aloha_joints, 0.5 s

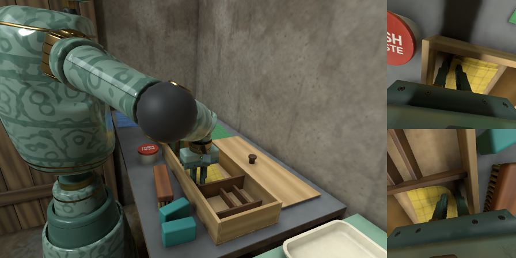R joints 79 67 -102 120 92 -82 -8, 368 -308 833, 0 0 -100, -100 1 0, 20. L joints 65 -4 -85 84 94 -114 33, 374 -98 834, 0 -1 -100, 100 -1 0, 20. Torso joints 326. Base. Camera 108 -826 1263, 38 84 -39, 91 -40 3
[1.127, -0.074, -1.477, 1.468, 1.642, -1.986, 0.570, 0.18, 1.376, 1.174, -1.773, 2.102, 1.603, -1.437, -0.138, 0.18, 0.326, 0.000, 0.000, 0.000]

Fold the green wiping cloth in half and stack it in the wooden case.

[1.169, -0.070, -1.476, 1.516, 1.709, -2.026, 0.631, 0.18, 1.416, 1.201, -1.759, 2.147, 1.658, -1.491, -0.116, 0.18, 0.326, 0.000, 0.000, 0.000]
